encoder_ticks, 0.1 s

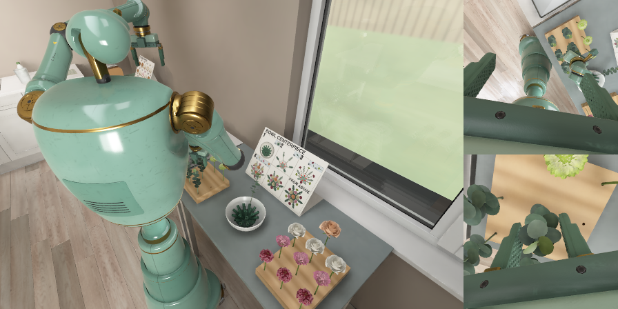R joints 22 22 -52 95 54 -105 101, 385 -132 995, 18 -3 -98, -31 -95 -2, 46. L joints 123 11 -104 64 163 -121 93, 486 69 1493, 0 0 -100, 0 -100 0, 110. Torso joints 605. Base. Camera -600 -419 1816, 79 9 -61, 9 -100 -3
2301,2294,1454,3127,2662,856,3196,46,3442,2175,870,2778,3903,666,3108,110,605,0,0,2048

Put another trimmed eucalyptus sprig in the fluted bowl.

2301,2294,1454,3127,2662,857,3196,16,3442,2175,870,2778,3903,666,3108,110,605,0,0,2048
